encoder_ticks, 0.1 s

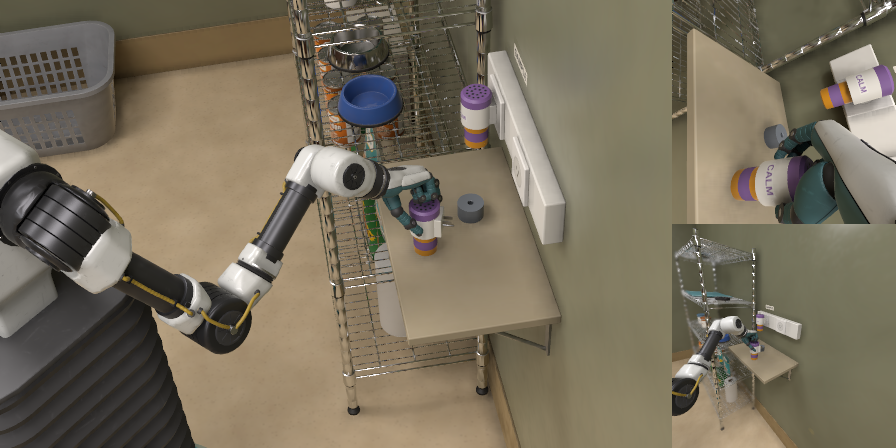R joints 24 13 97 -5 -73 -11, 565 -372 75, 12 -41 -90, 99 6 11, 43, tips 0 15 122, 25 70 124, 7 75 125, -10 43 56, -22 42 51. Torso joints 354. Base. Camera -526 -1239 1457, 50 50 -70, 63 -77 -9
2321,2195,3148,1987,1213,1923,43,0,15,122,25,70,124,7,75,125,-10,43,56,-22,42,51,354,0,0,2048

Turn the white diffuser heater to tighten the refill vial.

2338,2157,3076,1881,1197,2024,28,17,60,108,22,52,118,6,51,116,-10,42,56,-22,42,51,354,0,0,2048
